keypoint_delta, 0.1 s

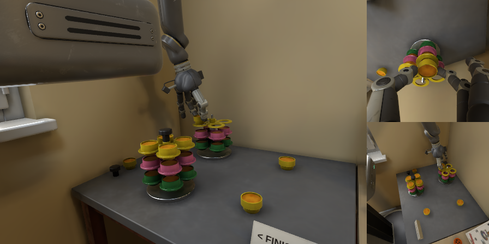R 48 156 823, 26 96 11, -38 0 92, 43, tips 0 -35 176, 30 95 176, 0 31 178, -30 95 176. Camera 324, -2 22 98, 100 8 0

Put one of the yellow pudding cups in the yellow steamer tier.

R501509500494500514506500486t500509498i500500500m500485496r500500499
